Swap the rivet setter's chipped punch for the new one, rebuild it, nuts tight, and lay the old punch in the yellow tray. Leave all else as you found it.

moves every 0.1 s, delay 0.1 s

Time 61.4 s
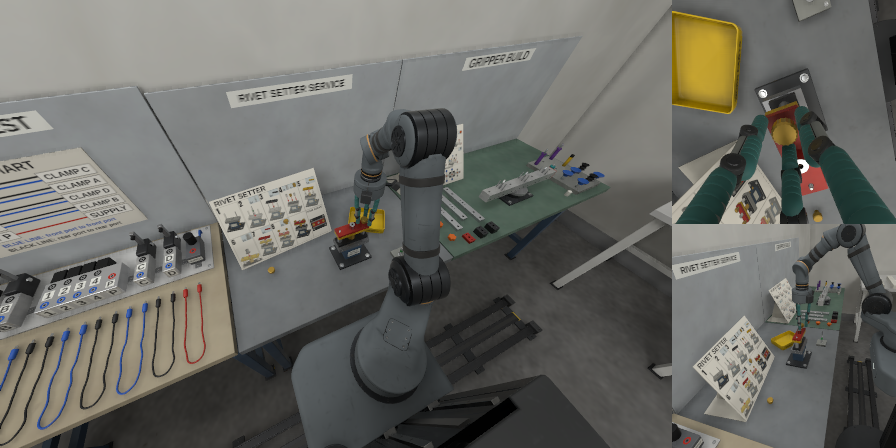C550 R525660389500600500564500423035e536553340

R500500500500558500500
R500500500500558501500e500499500
R500500500500558501500
R500500500500559500500
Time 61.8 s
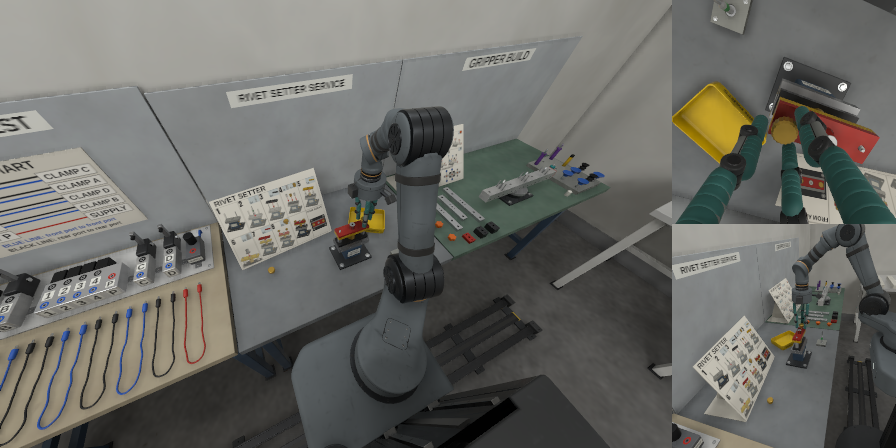C550 R525660389500600500482500402035e535552341

R499500500500559500500
R499500500500558500500
R500500500500558501500
R501500500500559501500
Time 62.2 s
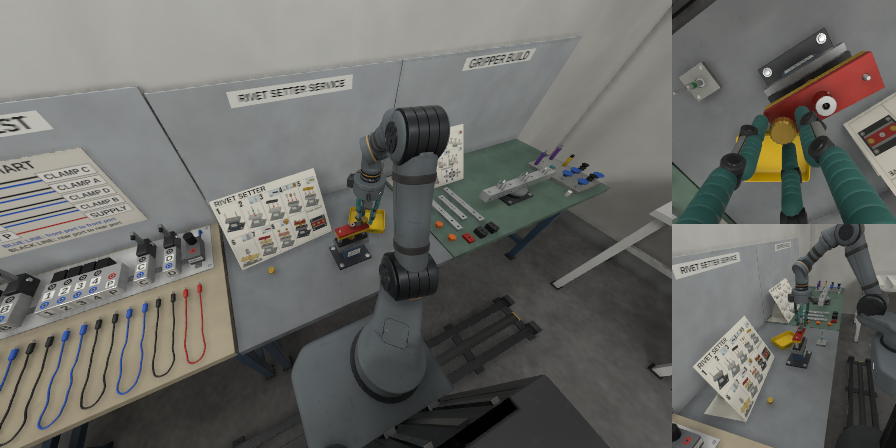C550 R525660389500600500418500443035e533552341

R500500500500559500500
R500500500500558500500
R500500500500558500500
R500500500500558500500
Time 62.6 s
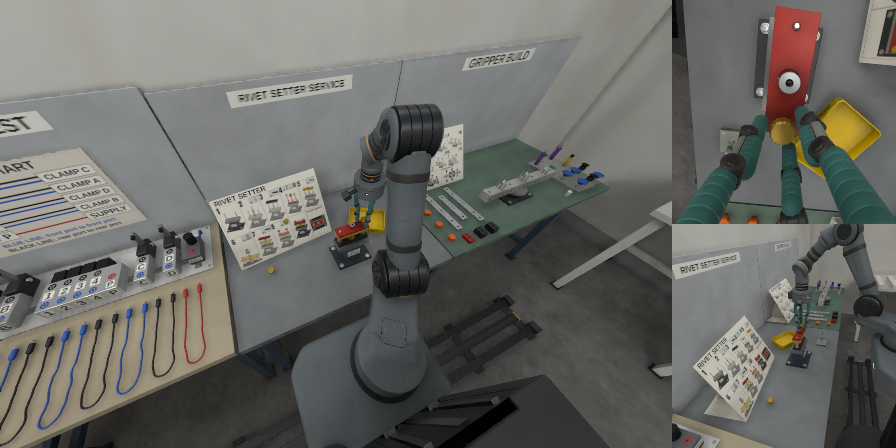C550 R525660389500600500408500539035e530551341

R500500500500559500500e497499500
R500500500500559500500
R501500500500558500500
R500500500500558500500
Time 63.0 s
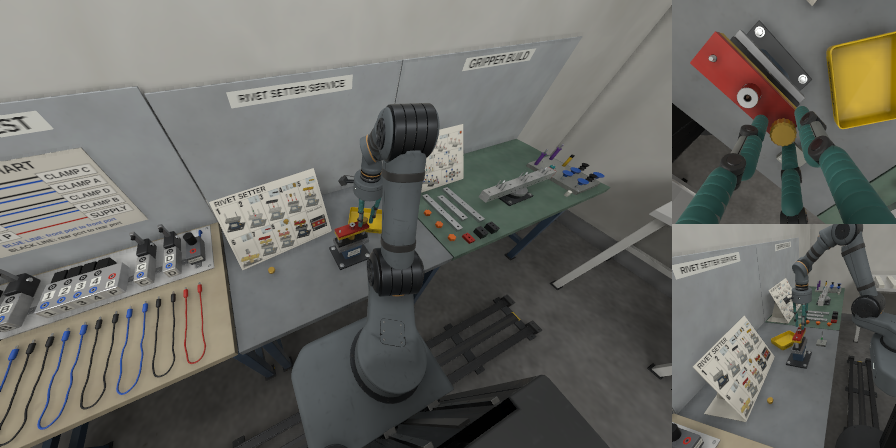C550 R525660389500600500473500596035e528551341

R499500500500558500500
R500500500500558500500
R500500500500558500500
R500500500500558500500
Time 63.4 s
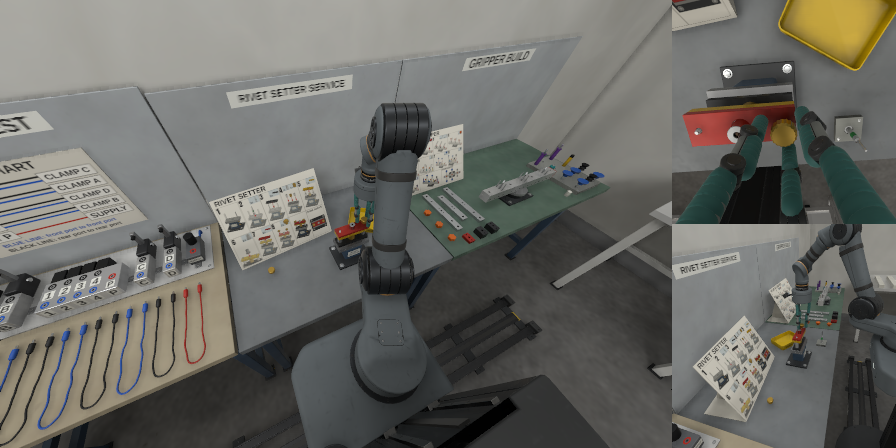C550 R525660389500600500557500582035e525551341

R500500499500554500482
R500500499500534500500
R500500500500512499500
hold
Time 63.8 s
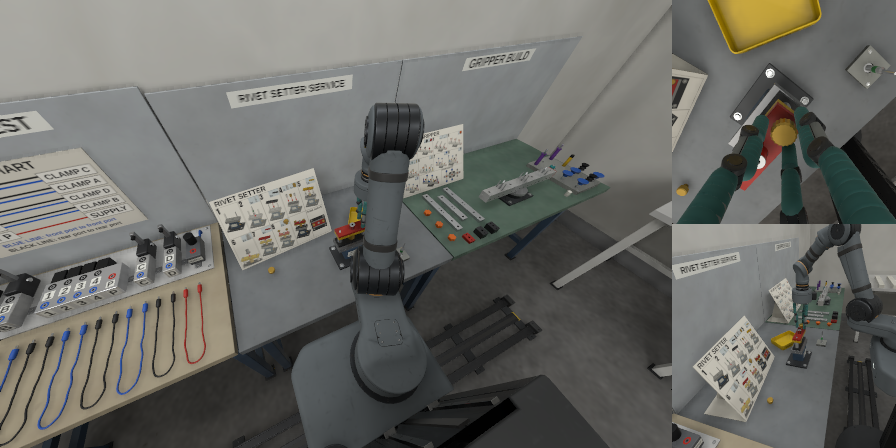C550 R525660389499600500597501522031e523551341

hold
hold
hold
hold
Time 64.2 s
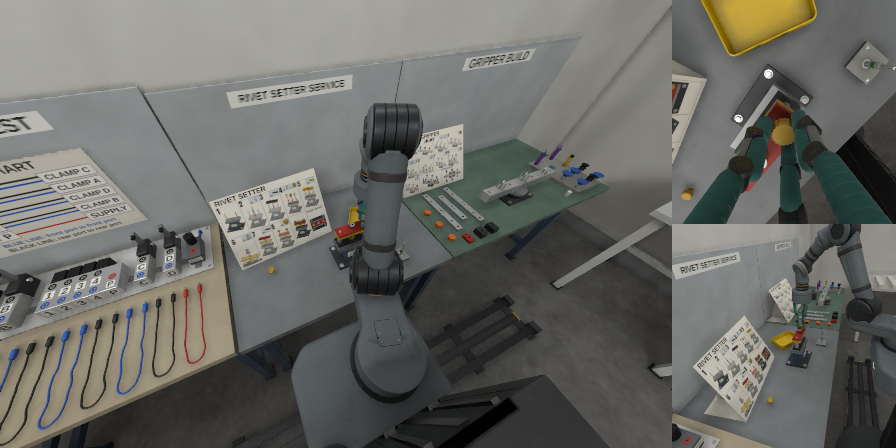C550 R525660389500600500598500521025e522551341

R500500501500496500500
R500500501500475500490
R500499501500453500500
R500499501500443500500
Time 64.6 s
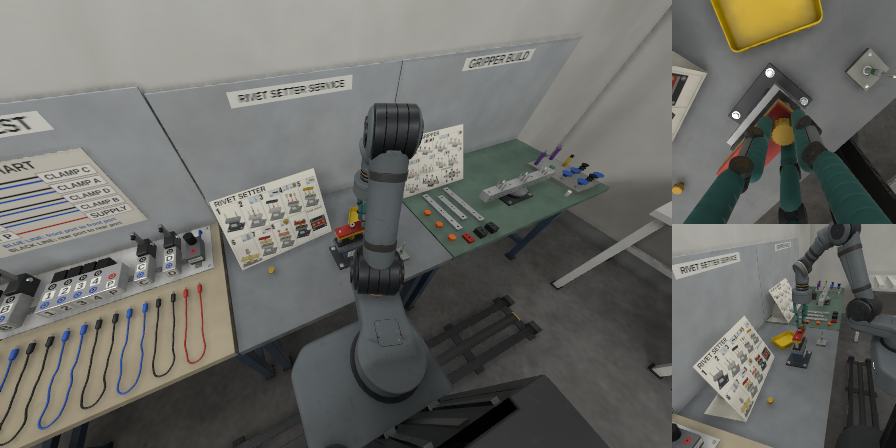C550 R525660389500600500593500536025e523551341

R500499501500441499500e510500499
R500499501500441499500
R500499501500441500500
R500499501500441500500
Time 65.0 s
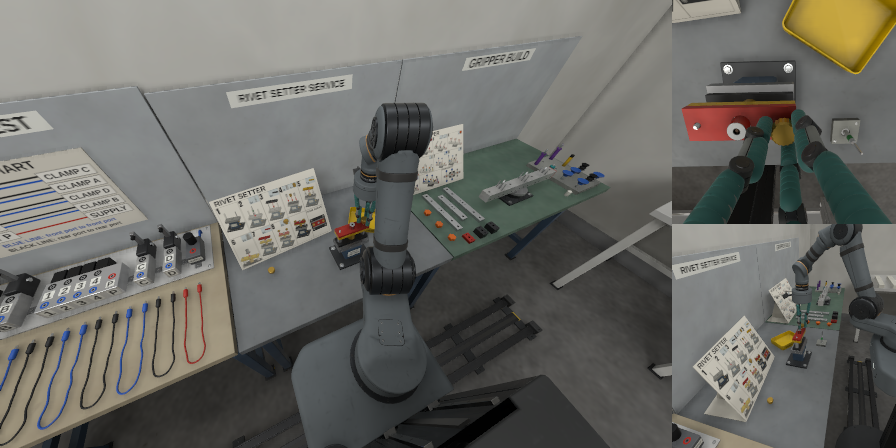C550 R525660389500600500532500595025e526551341

R500499501500441500500
R500499501501441500500
R500498501501441499500
R500498501500441499500
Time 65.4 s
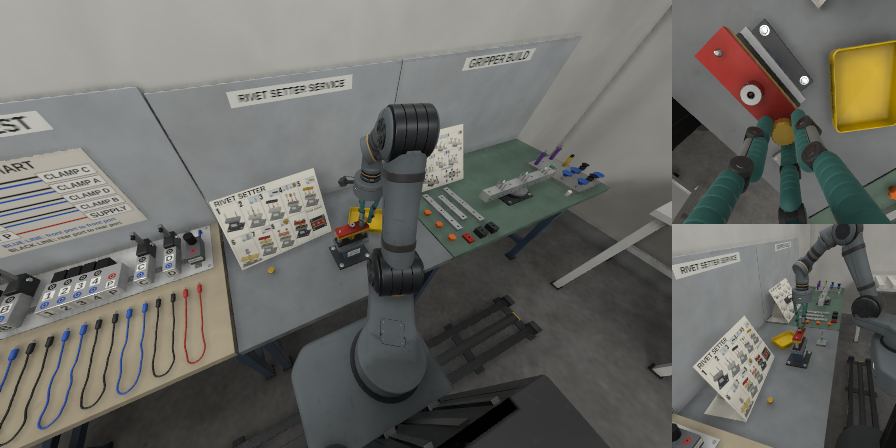C550 R525660388500600500446500584025e529551341

R500498501501441500500
R500498501501442500500
R500498501501442499500
R500498501501441499500
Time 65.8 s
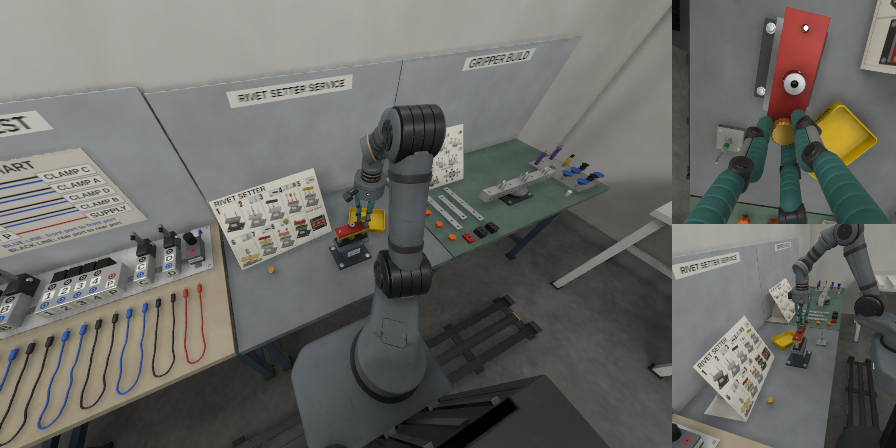C550 R525660388500600500402500522025e531551341

R500498501501441499500
R500497501501441500500
R500497501501442500500
R500497501501442499500
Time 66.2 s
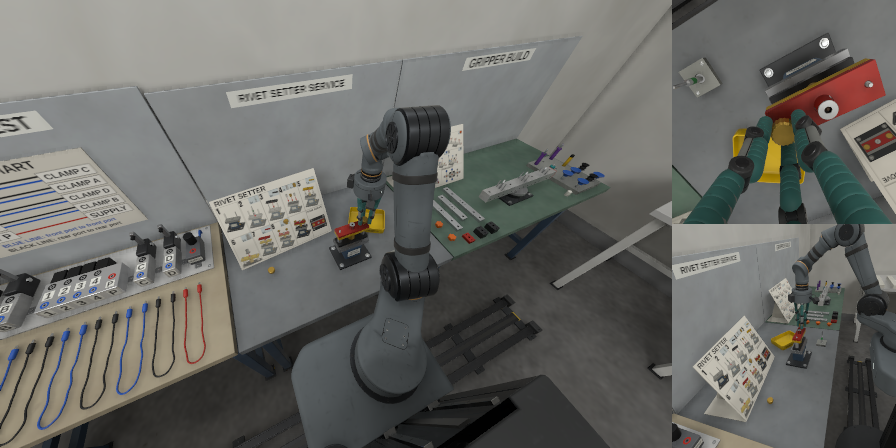C550 R525660388500600499430499429025e534552341

R500497501501442500500
R500497501501441500500
R500498501501441500500
R500500500500442499500
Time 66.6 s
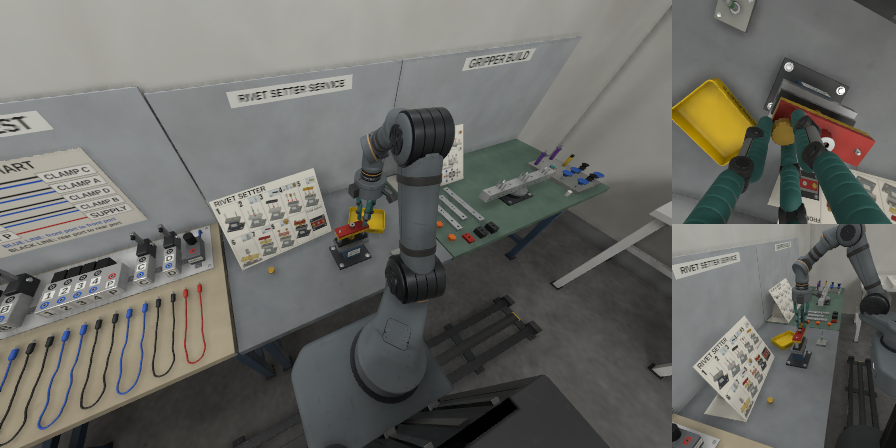C550 R525659389500600500511500401025e535553340

R500500499500446499500
R500500499500466500500
hold
hold
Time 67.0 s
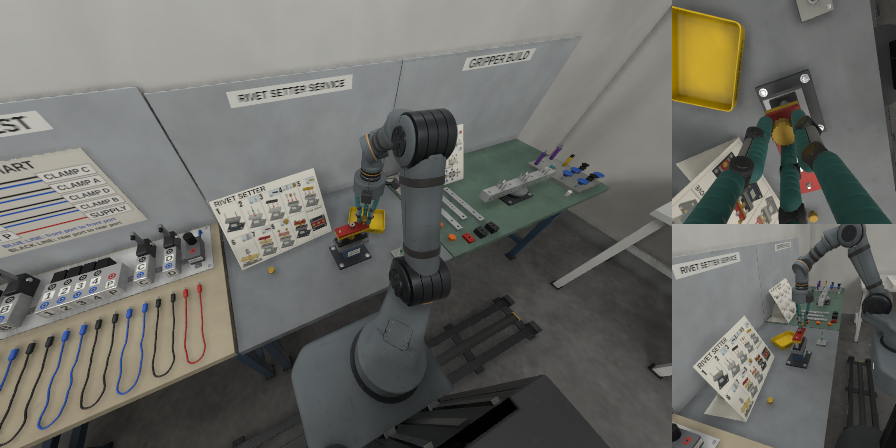C550 R525659389500600500575500434025e536553340

R500500500500500500500
hold
R500498500
R500490500
R502482501500502500500
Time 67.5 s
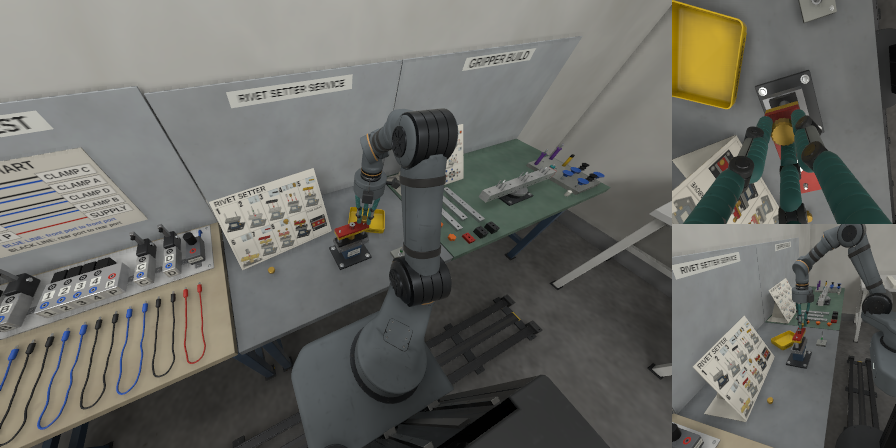C550 R525659389500600500576500435025e536553340

R513485505500514500500
R525494511500526500500
R535505516500533500500
R541513519500535500500
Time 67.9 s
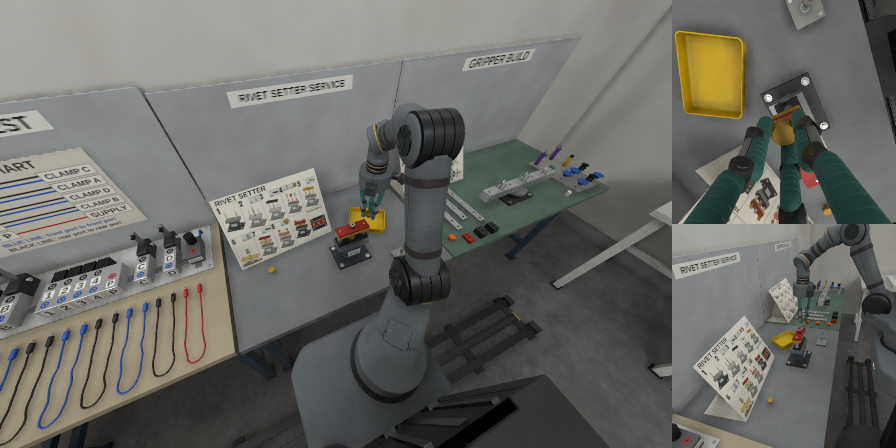C550 R531653391500600500561500421025e539552339

R543516520500536500500
R543516519500536500500
R543517519501536499500
R541520518501537499500
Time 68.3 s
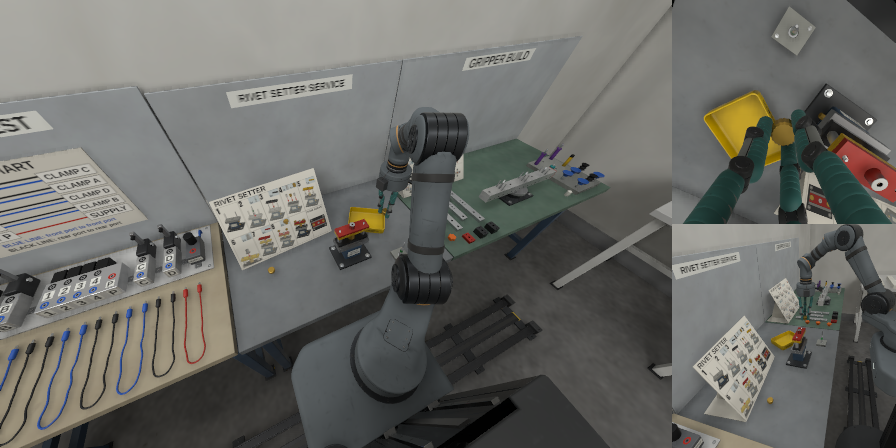C550 R549660399499600499510499401025e547558348

R538526517501537500500
R534532516501537500500
R527538513501535499500
R519542510501533499500
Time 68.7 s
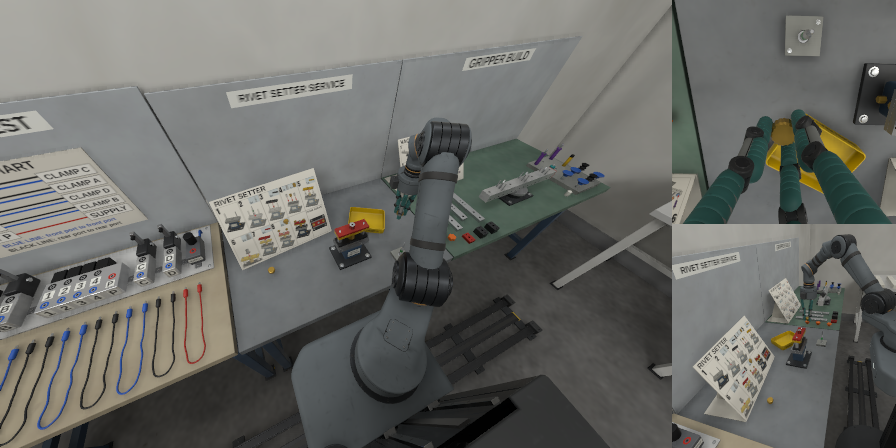C550 R566671406499600499455499411025e556567357

R511544506501528499500
R506543503501522499500e508525513
R502539502501513499500
R500533501
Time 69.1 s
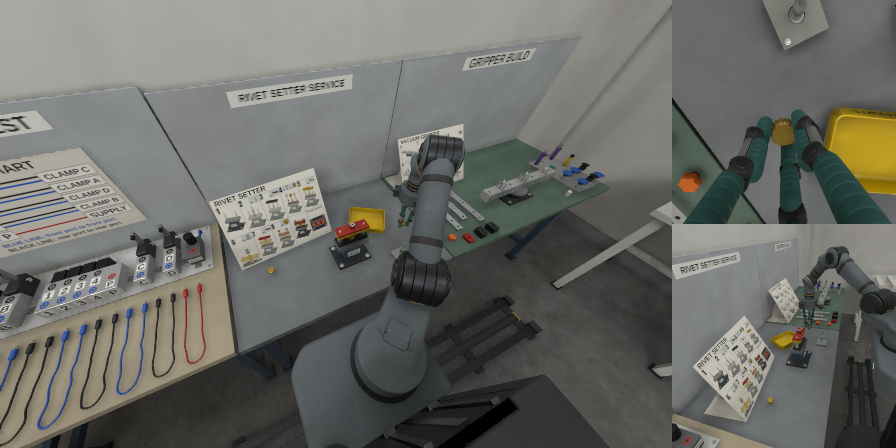C550 R572690409500600499422499438025e561579365

R498525500
R499518500
R500512500
R500509500501500500518
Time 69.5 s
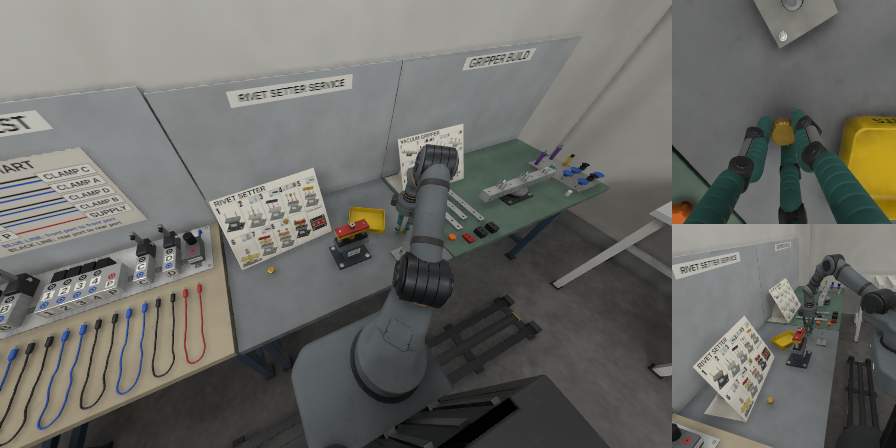C550 R572701409500600499419500441025e562586369

R499505500
hold
hold
hold
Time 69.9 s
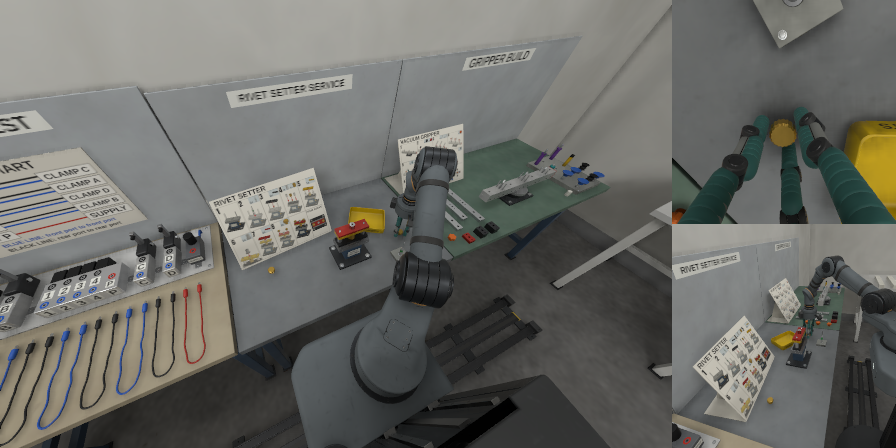C550 R572705409500600500419500441037e562588370

hold
hold
hold
R500492500
R500482500
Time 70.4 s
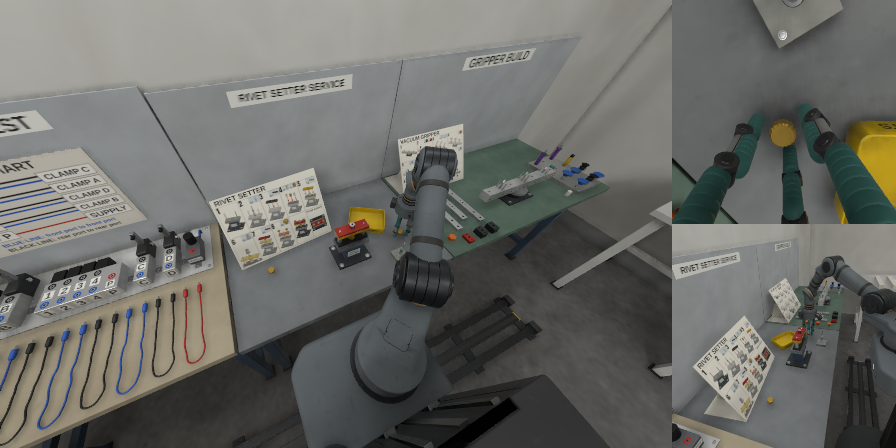C550 R572704409500600500419500441043e562588370

R500473500
R500467500499501500533
R498462499499508501500
R495458497500517501500
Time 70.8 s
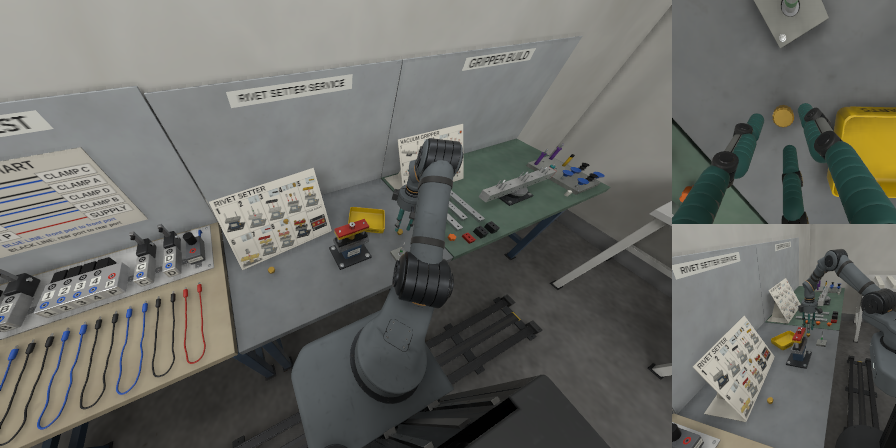C550 R572694409500600500419501441045e561580366

R488457493500524500500
R481457491499527500500
R473462487499530500500
R466469484499532500500
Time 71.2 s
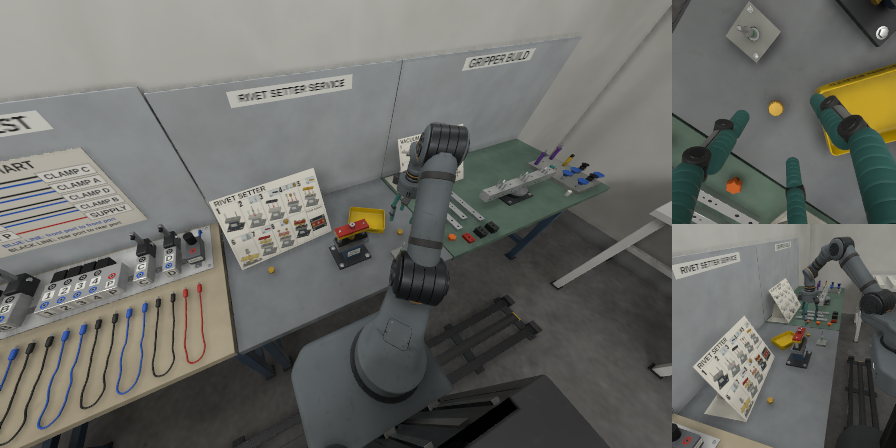C550 R568675407500600501404500470076e556568359

R461476481499532501500
R458481479499532501500
R457484479499531501500
R457486479499531501500
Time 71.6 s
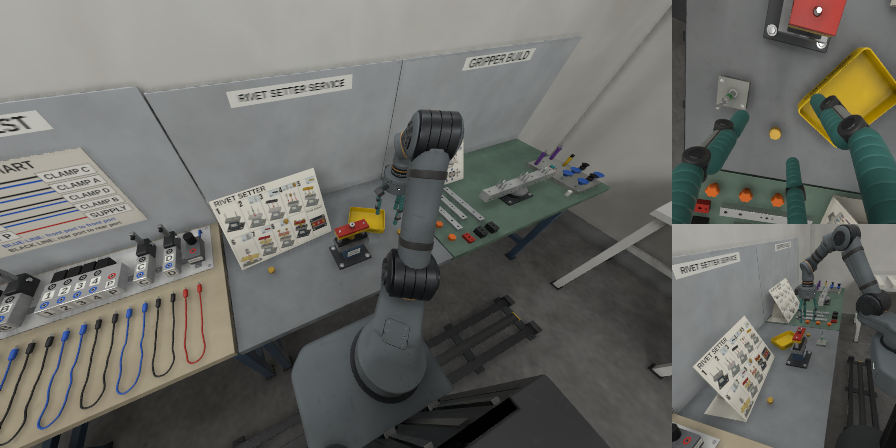C550 R549662398500600501403500525076e544557349

R456486478499531501500
R456486478499531500500
R456486478499531500500
R458487479499530501500e480491481
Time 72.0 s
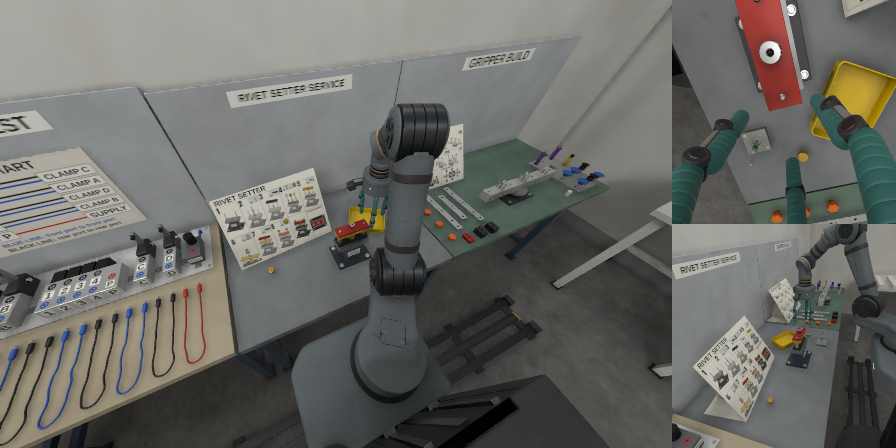C550 R530656389500600501425500566076e532550339

R464496482499529501500
R471507486499527501500
R483518492499516501500
R494524498499505500500
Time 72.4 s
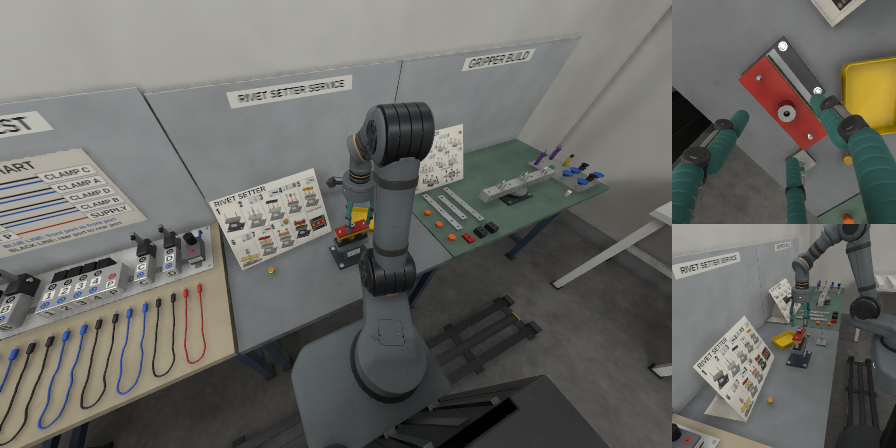C550 R515656382500600501458499591076e523548333

R501522500
R501518501
R500514500
R500510500501500500474
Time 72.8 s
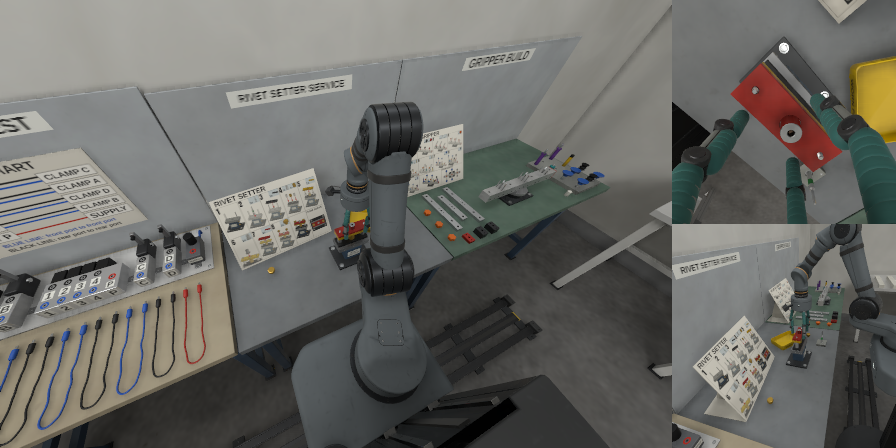C550 R515665381500600499460501592076e521550339

R500505500
hold
hold
hold
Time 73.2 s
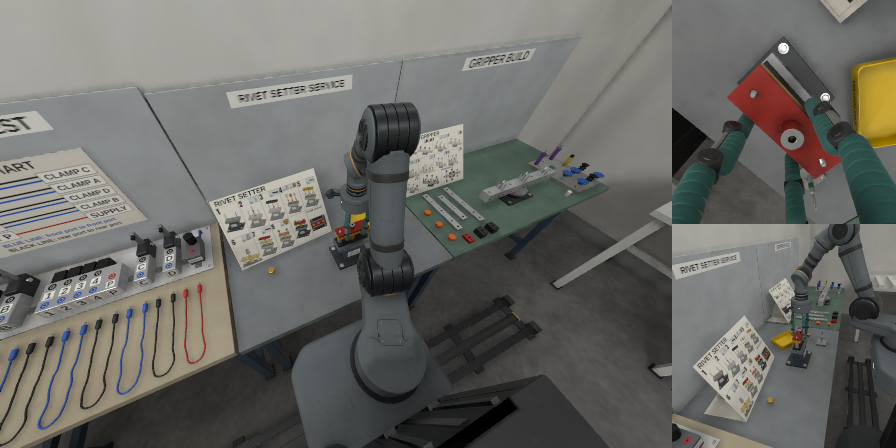C550 R515667381500600500460500592062e521551341

hold
hold
hold
hold
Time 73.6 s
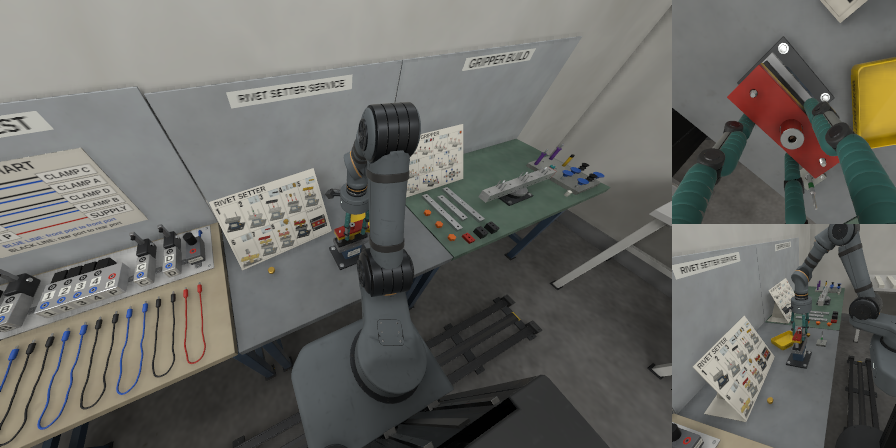C550 R515667381500600500460500592060e521551341

hold
R500490500
R500480500
R500473500
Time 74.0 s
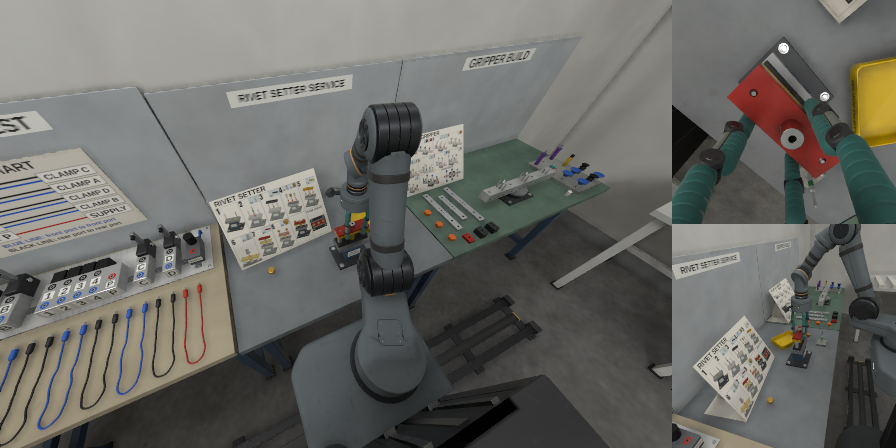C550 R515665381501600500460500592060e521550339

R500470499
R497463498
R492461496
R477480488
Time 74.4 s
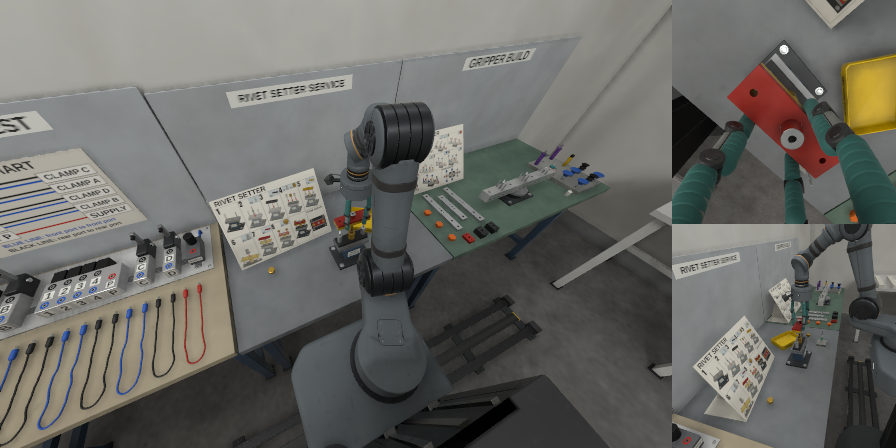C550 R514650381500600501460499592060e522547331

R462503480
R454515476499500500500
R454516476
R456516476
